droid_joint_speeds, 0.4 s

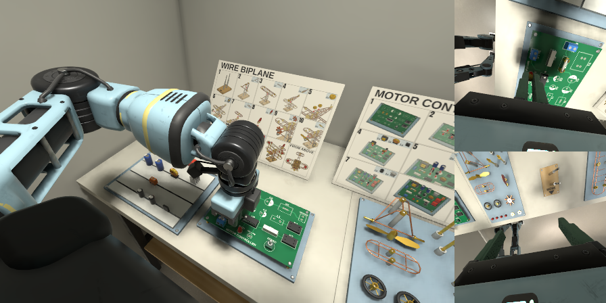R joints 11 128 28 104 128 -91 28, 413 -384 325, 0 0 -100, 0 -100 0, 110. L joints 117 43 -99 124 -93 83 -8, 399 161 67, 0 1 -100, 100 1 0, 9. Torso joints 430. Base. Head 31 41. Camera 173 44 490, 64 39 -66, 52 -85 0

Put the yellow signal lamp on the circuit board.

[0.01, 0.00, 0.00, 0.00, 0.00, 0.00, 0.00, 0.00, -0.11, -0.27, -0.03, -0.15, -0.11, -0.05, 0.13, 0.94, -0.002, 0.000, 0.000, 0.000, 0.00, 0.00]
